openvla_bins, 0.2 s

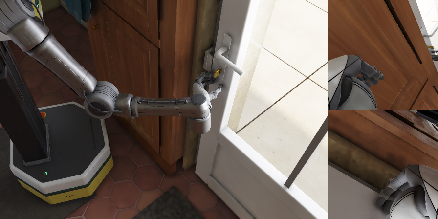R 203 -102 1353, 75 -42 51, -65 -61 46, 22, tips 15 31 134, 24 70 135, 6 69 134, -11 71 131. L -250 -527 1095, -1 61 79, -97 20 -16, 104, tips 9 10 133, 25 -112 135, 6 -113 135, -11 -113 131. Camera 1873, 1 -61 -79

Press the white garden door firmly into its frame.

125 130 127 128 128 128 56 128 128 128 128 128 128 128 128 128 128 128 128 128 128 128 128 128 128 255 128 128 128 128 128 128 128 128 128 128 128 128
